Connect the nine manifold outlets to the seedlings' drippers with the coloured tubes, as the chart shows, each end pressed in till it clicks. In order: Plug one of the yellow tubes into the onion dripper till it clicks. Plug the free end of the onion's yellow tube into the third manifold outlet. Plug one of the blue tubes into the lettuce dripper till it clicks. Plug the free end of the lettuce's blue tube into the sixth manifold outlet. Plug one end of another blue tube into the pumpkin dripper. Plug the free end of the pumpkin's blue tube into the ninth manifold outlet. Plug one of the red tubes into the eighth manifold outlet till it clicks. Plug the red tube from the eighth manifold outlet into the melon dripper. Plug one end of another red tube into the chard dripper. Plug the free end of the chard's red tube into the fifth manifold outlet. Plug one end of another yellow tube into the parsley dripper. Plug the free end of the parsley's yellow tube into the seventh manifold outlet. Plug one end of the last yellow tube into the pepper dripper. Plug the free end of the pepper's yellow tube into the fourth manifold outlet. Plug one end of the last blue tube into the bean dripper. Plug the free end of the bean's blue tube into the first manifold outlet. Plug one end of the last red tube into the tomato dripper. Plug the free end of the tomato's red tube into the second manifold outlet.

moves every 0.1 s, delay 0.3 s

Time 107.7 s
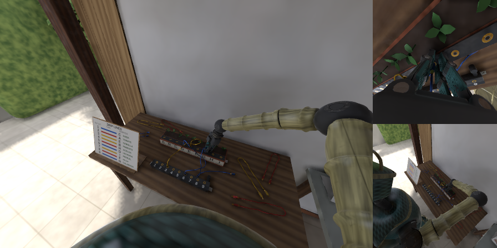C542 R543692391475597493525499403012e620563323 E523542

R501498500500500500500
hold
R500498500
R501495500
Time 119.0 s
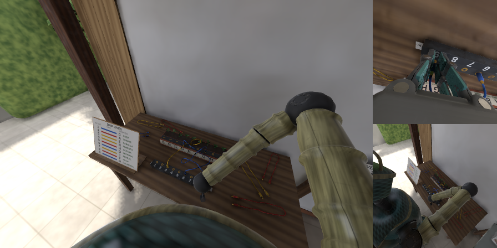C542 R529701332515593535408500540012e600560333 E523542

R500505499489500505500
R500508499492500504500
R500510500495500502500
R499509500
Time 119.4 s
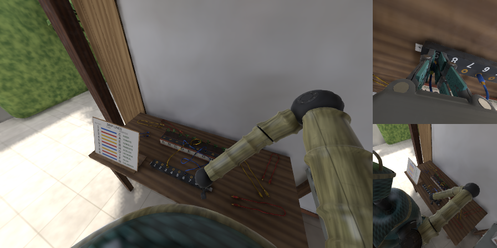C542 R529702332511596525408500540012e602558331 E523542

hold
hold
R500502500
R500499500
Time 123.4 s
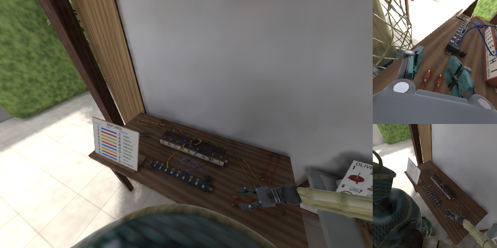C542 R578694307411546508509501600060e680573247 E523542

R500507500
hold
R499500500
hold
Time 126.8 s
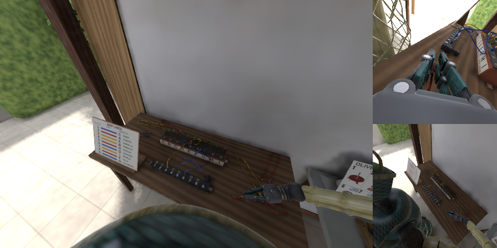C542 R589690313407536501501500600012e680576246 E523542

R532459522500481497500e487474526
R532459522501481496500
R532459521502481495500
R530459521502481494500
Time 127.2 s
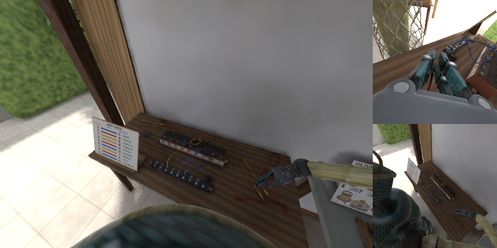C542 R604672323411539477475500597012e675561257 E523542

R523462520504480492500
R514466517506478490500e481472522
R494478511509478489500
R472492505511479489500
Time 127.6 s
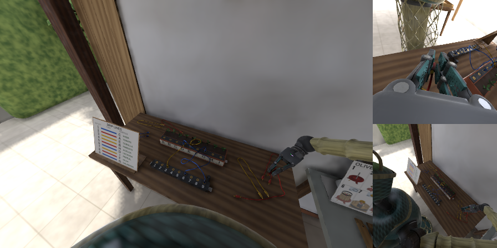C542 R618655332423546456450500587012e669550266 E523542

R456503500512480489500
R449509497513482490500e478475518
R446512495514484491500e479479516
R446513493514487492500e478479516
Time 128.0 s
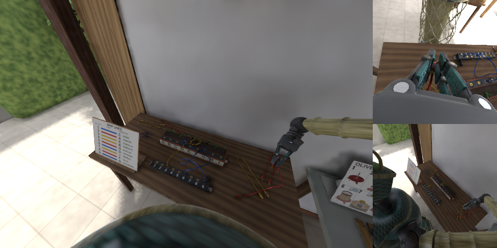C542 R616646337447562442426499567012e660538275 E523542

R446513493513490493500e477481518
R446512495512493494500e476483519
R445513496511497496500
R445514495510499497500
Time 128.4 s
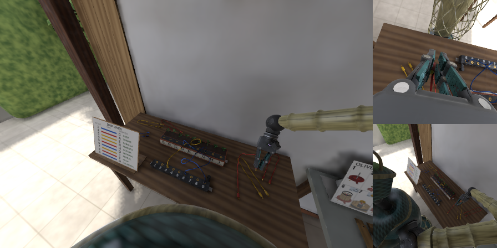C542 R594651335472579446411500546012e651528283 E523542

R446514495509500497500e467489526
R446513496509500497500e463489527
R445514496509501497500e455487529
R445514495510501496500e445483530
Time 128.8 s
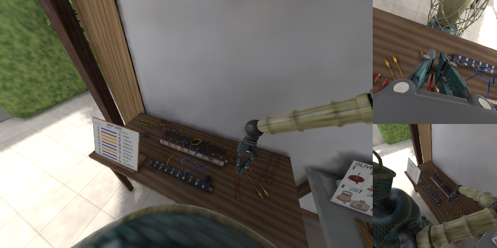C542 R570657332482589458408500539012e638521294 E523542

R446514494511501496500e437483529
R448514495512501495500e440488526
R451515496513501495500e440493524
R454517497514500495500e433494523
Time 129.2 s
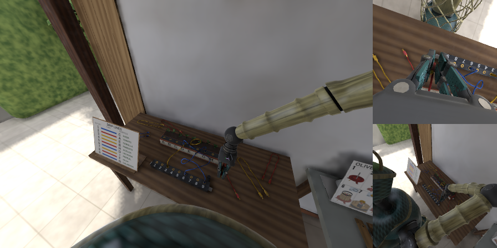C542 R547664330488595470408501539012e617515307 E523542

R459520497515500494500e427496521
R468525499515500494500e432504519
R478528503514500495500e453518519
R491528511515501494500e487534521
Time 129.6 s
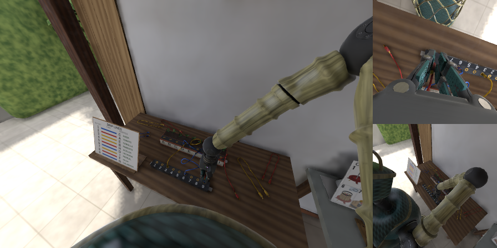C542 R525671328496599489408501540012e589511318 E523542

R501526519516501494500e514546521
R506520523515501495500e522542517
R508513523512501496500e513527510
R507506518508501497500
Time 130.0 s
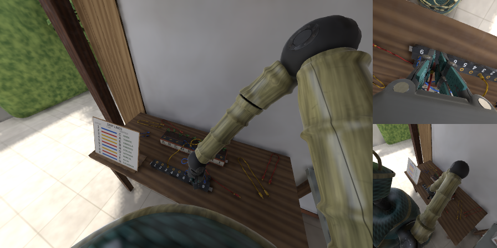C542 R516682329505599510408501539012e571519327 E523542

R505502512505500497500
R504500507503500498500
hold
hold
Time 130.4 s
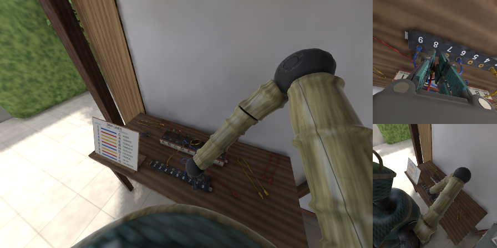C542 R518688337511596525408500540012e576531331 E523542

hold
hold
R499508497501500500500e512518505
R499516494502500500500e520534508
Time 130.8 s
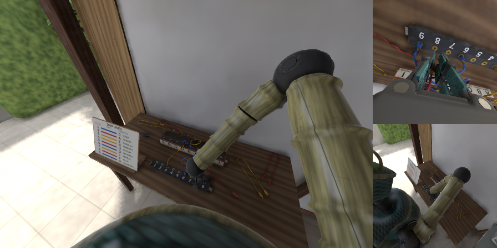C542 R519688339512595528408500540012e575531331 E523542

R500521494502500499500e513535509
R500521495502500499500e503528508
R499517496e498519506
R499512498e498513503
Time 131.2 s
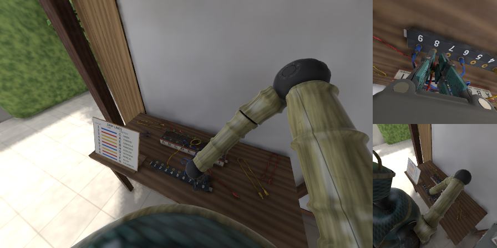C542 R519692338512595529408500540012e580539333 E523542

R500508500e499508502
R501505500e500505501
R500502500e500502501
Re500502500
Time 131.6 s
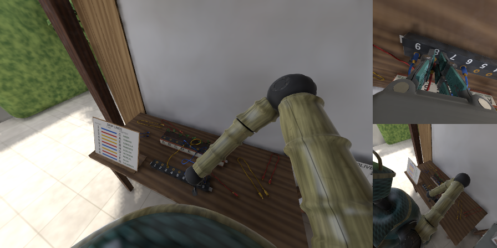C542 R519699337513594531408500540012e580548336 E523542

hold
hold
hold
hold
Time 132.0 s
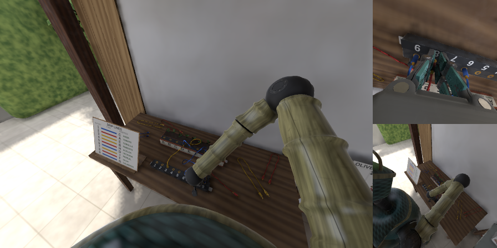C542 R519701337514594531408500540012e580549336 E523542

hold
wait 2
R499502500499500501500
R500505499498500502500
R500506500495500503500
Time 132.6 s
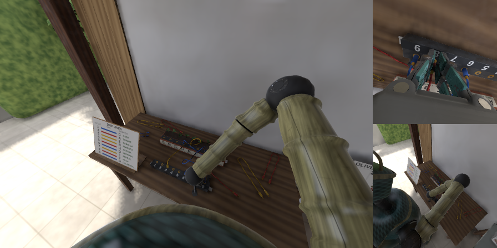C542 R519700337514594531408500540012e579549336 E523542

R500507500491500504500
R499509500492500503500
R499511500
R499509500
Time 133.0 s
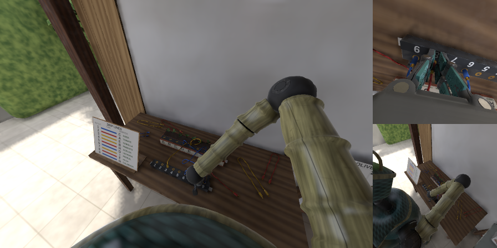C542 R519701337511596526408500540012e581549336 E523542

R500507500
hold
hold
hold
R499502500
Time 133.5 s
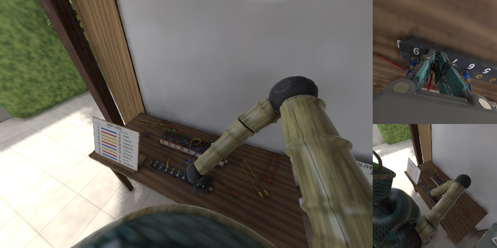C542 R519703337510597523409500540012e582549336 E523542

R499498500
hold
R500498500
hold
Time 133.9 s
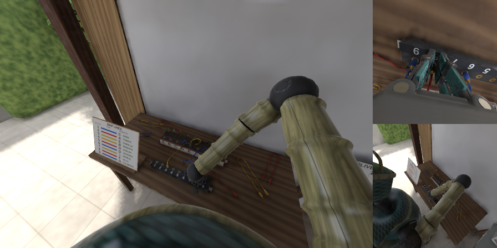C542 R519702336510597522408500540012e582549335 E523542

hold
R499498500500500500512
hold
hold
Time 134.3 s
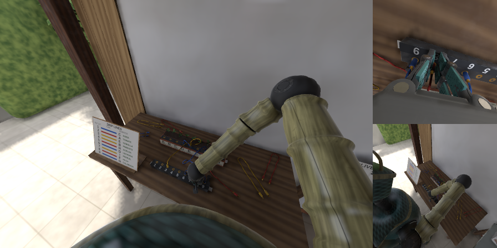C542 R519702336509597521408500540012e583548335 E523542

hold
R500498499
R500495498
R499487497
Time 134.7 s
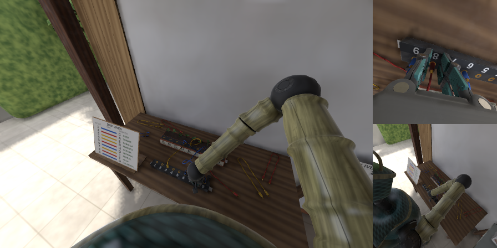C542 R519702337509597521408500540024e583548335 E523542

R497477495
R496470492e498471492
R497466491e498467490
R497463491
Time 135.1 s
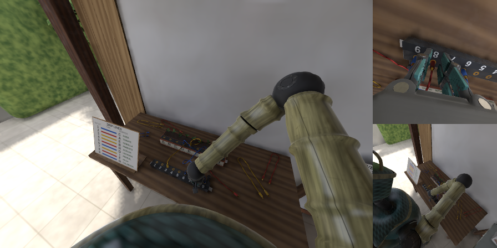C542 R518698335509597521408500540024e583545334 E523542

R497461491500499500500
R499459492498498501536
R503458492495496502500
R508458494493493502500
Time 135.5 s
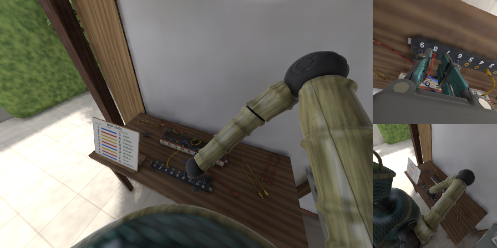C542 R517683332509597521408500540024e583532330 E523542

R514458496490491503500e531464468
R517459498488490504500e545475467
R519460499487489504500e553488468
R522462499487488503500e557500470
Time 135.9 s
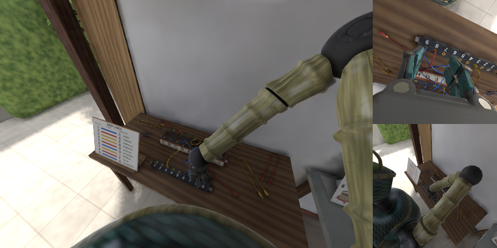C542 R519664329505599515405500533060e588514320 E523542

R525466498486488502500e557510473
R533475497485487501500e555519477
R543484496483486501500e552524479
R551492495482485501500e546526481
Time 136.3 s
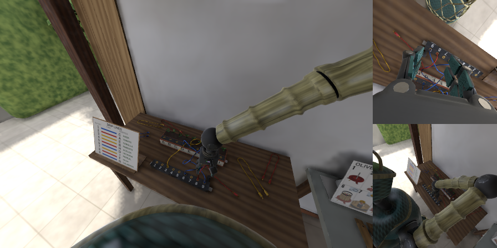C542 R528647328499600497401500516060e609507306 E523542

R557497494481485499500e538525484
R556506495480484497500e525525494
R551518496479482496500e509528509
R539534498479481494500e493532527
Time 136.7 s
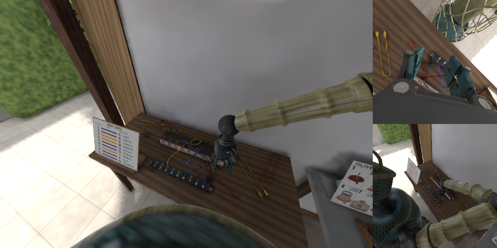C542 R547641326501596472400499495060e631516296 E523542

R525548501480482493500e478539543
R514557502481483492500e467545551
R510559502483483491500e460548551
R509558501484483491500e459549546
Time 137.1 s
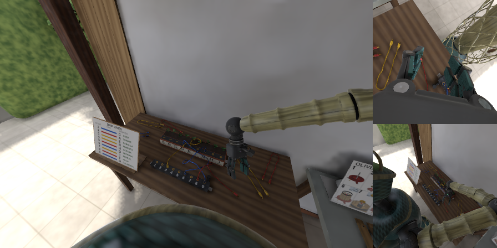C542 R566650324516584448405499470060e637527298 E523542

R508555501486484491500e457549541
R507553501487485491500e458549535
R506549500489486490500e458549530
R505545500490487491500e461545524
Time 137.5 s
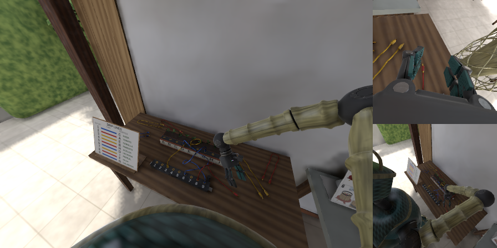C542 R571674325539565435415499448060e623548318 E523542

R505541500491489492500e464543519
R504534499494491493500
R502523499496493495500
R501512500498496497500
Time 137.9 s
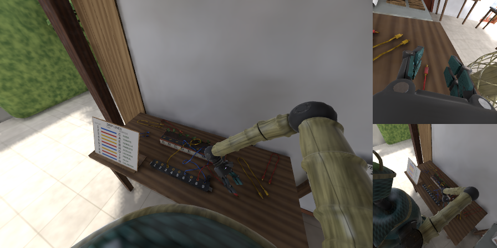C542 R574694325559547434426499433060e606567331 E523542

Re498506501
hold
hold
R505506497499499498470
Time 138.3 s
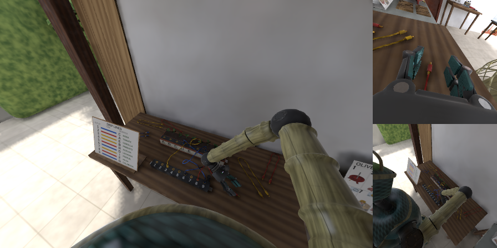C542 R575702325567539437431500427060e596578335 E523542

R509511494497499497500
R507514495497500497500
R503514498e498515500
R501512499e498513500
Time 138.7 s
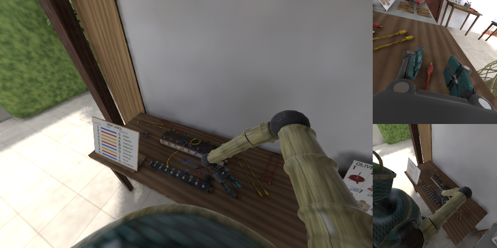C542 R577704324568537437432500427050e596579335 E523542

R500508500e498507500
Re499504500
hold
hold
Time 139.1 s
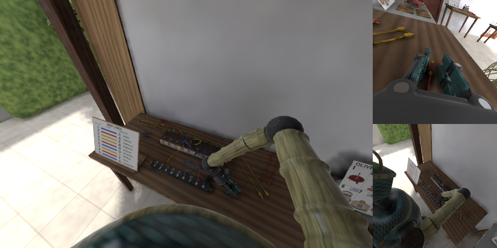C542 R578710323569534436432500427030e595586335 E523542

hold
R500501500500499501500
R501500501500499501490
R501500501501499500490
R501500501501500500471
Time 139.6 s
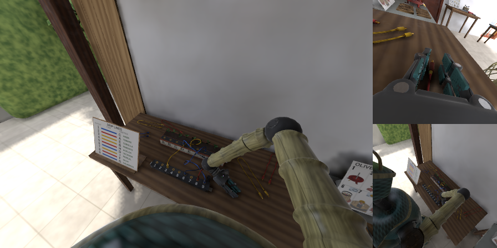C542 R578710323569534436432500427030e595588335 E523542

R500500500
R500500500
hold
hold
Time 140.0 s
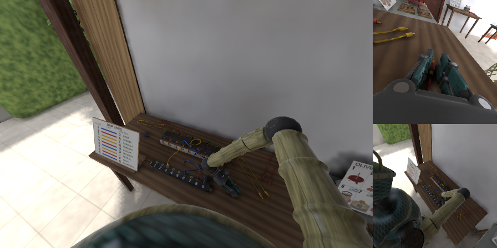C542 R578710324570534437433500426015e594587335 E523542

R500497500
R499492500500499501500
R499486500501498502500
R499481501502496503500
R499475502504494504500
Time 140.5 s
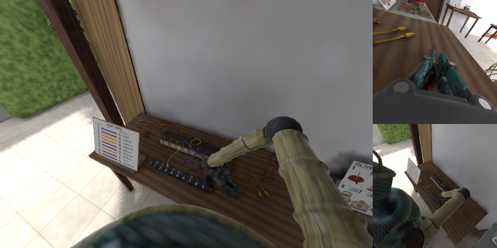C542 R578710324570534437433500426012e595587335 E523542

R498471502505491506500e512464495
R497468503507488510500e515459492
R497466504508485512500e516452489
R497463505508483514500e518447485
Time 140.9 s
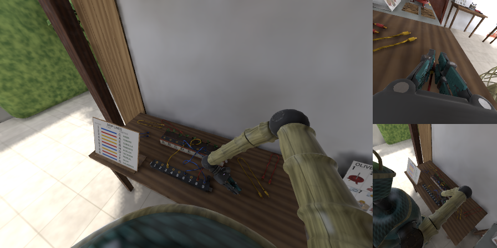C542 R578702324572539443437500422012e595576335 E523542

R497462506507483515500e522447480
R497461507506482516500e526448475
R498462507505482517500e531452470
R498462507504482517500e536455465
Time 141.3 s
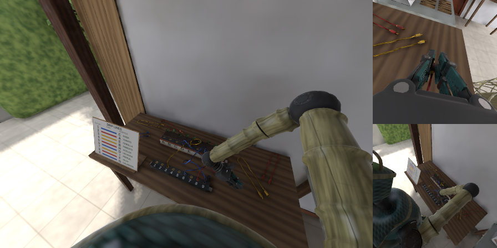C542 R577687326573558464456500410012e603555330 E523542

R498462508503481517500e539460460
R498462509502481517500e541464455
R498461510500481517500e542469451
R498460510499480516500e541476450
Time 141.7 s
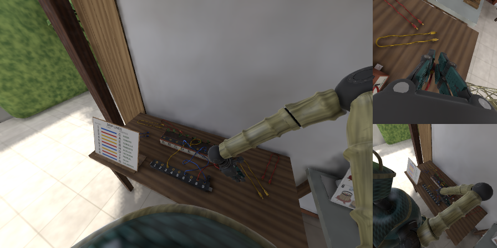C542 R576670329562577489482500402012e616534318 E523542

R496460512498480516500e540481450
R494464515497480515500e535489456
R491468518495480515500e529498465
R486476525494479514500e521506480
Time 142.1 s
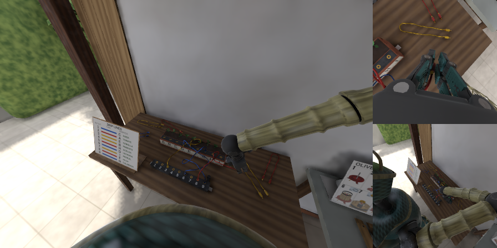C542 R574653333542591505512500401012e633520297 E523542

R480483532494478513500e512513496
R475490537493478512500e503518511
R471493541493478511500e496522521
R469495542493477509500e489524529
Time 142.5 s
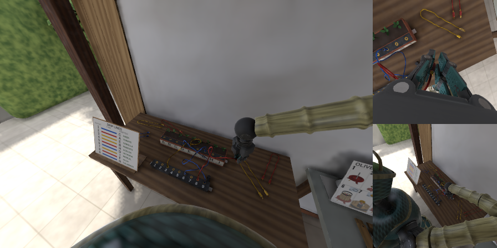C542 R570639341518598508542500409012e645518283 E523542

R468496542492477508500e483525535
R467496543492477507500e478525538
R466499542492476506500e473526540
R467506540493476505500e469528540
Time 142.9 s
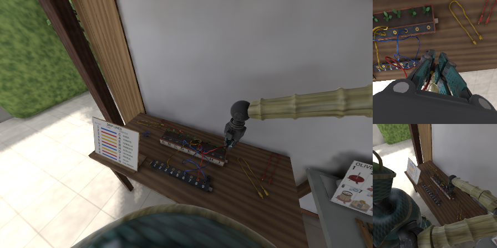C542 R558635358501600500570499429012e644526291 E523542

R468514537493476504500e465530540
R469525533494476502500e462535540
R471533531495475501500
R472539529496475501500
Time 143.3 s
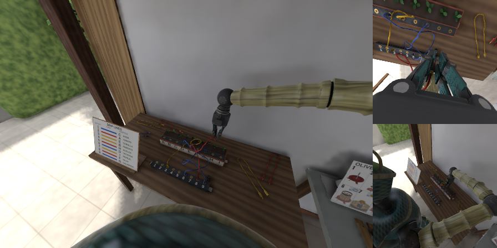C542 R544635376494599487591500458012e632538308 E523542

R473540527496476500500
R476541522497476499500e457533526
R480540517498477499500e465533519
R487539510499480499500e471529515
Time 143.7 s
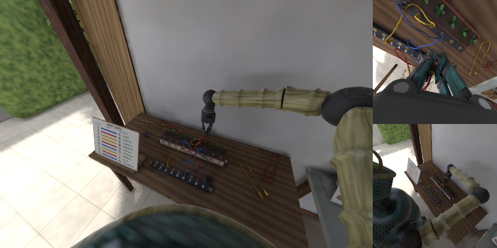C542 R532648390498597476600501495012e614553324 E523542

R492537504499482499500e478523510
R496532501500484499500e484518507
R497526499500488499500e488514505
R498518499500492499500e492509503
